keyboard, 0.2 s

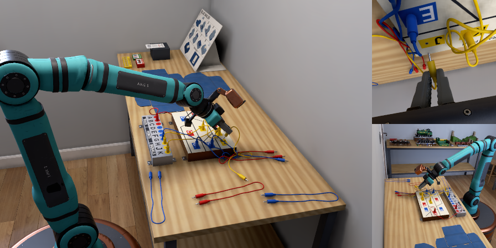R 163 702 1152, 67 72 16, -24 0 97, 11. Camera 1604, 0 51 86, 100 -1 0

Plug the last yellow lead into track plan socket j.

> d1 f2 x10
